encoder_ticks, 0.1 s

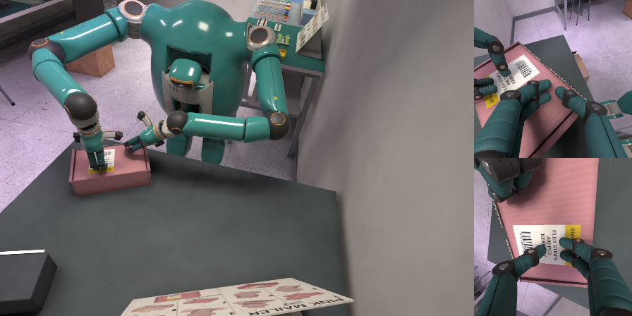R joints 75 48 -65 90 85 -97 29, 457 -182 892, -15 -9 -98, 88 45 -17, 20, tips 0 -19 146, 12 17 146, -12 18 146. L joints 66 35 -70 106 81 -42 56, 356 -124 892, -6 -76 -65, -96 23 -18, 5, tips 0 12 146, 12 -11 146, -12 -10 146. Torso joints 485. Base. Camera 1017 300 1558, -73 -6 -68, -19 97 12
2898,2593,1307,3074,3013,942,2382,20,0,-19,146,12,17,146,-12,18,146,2795,2444,1256,3253,2970,1574,2688,5,0,12,146,12,-11,146,-12,-10,146,485,0,0,2048

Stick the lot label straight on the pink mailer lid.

2879,2625,1311,3130,3015,943,2403,22,0,-19,146,12,19,147,-12,20,147,2795,2441,1254,3248,2971,1571,2687,6,0,12,146,12,-11,147,-12,-12,148,485,0,0,2048
